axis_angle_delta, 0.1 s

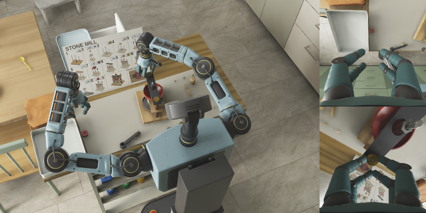R 576 -20 188, 0 0 -100, -53 85 0, 20, tips 19 -18 130, 19 18 130, -19 5 127, -19 -5 127. L 403 360 300, 0 -1 -100, 0 -100 1, 31, tips 19 23 131, 19 -24 131, -19 -24 131, -19 24 131. Base. Camera -532 362 1649, 51 -21 -83, -37 -93 1

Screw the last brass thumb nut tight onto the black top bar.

right position: 0.2 -0.3 0.0; rotation: -0.01 0.01 -1.00 11.5; gripper: 0.4; thumb: 0.0 2.0 -0.8; index: -0.1 -2.9 -1.5; middle: 0.0 -1.8 -1.1; ring: 0.0 1.8 -1.1
left position: 0.0 0.0 0.0; gripper: 3.2; thumb: 0.0 0.0 0.0; index: 0.0 0.0 0.0; middle: 0.0 0.0 0.0; ring: 0.0 0.0 0.0
base: 0.0 0.0 0.0
